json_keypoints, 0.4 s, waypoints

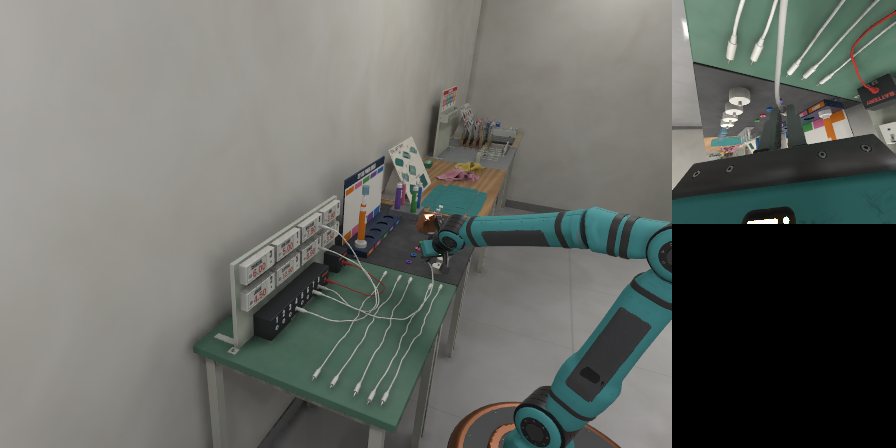R 432 -361 110, 32 -59 -74, 87 49 -1, 9. Base. Camera 470 1011 795, 18 -90 -39, -97 -22 5
{"arm": {"points": [393.6, -290.8, 199.2, 419.4, -368.3, 110.0, 445.0, -353.9, 109.8]}, "base": [0.0, 0.0, 0.000]}

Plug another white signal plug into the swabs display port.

{"arm": {"points": [528.2, -348.9, 251.3, 594.6, -399.3, 164.4, 604.8, -381.6, 164.3]}, "base": [0.1, 0.0, 0.000]}
